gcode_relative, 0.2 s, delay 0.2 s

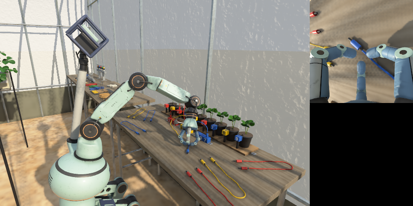R 409 -336 27, -42 -39 -82, 59 56 -57, 23, tips 0 -19 133, 17 9 132, -17 10 133. Base. Camera -228 -1028 561, 50 82 -30, 85 -52 -1

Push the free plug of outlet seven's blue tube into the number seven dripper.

G91 G1 X-3.4 Y-3.0 Z-2.8 A0.0 B0.0 C0.0 S23.0
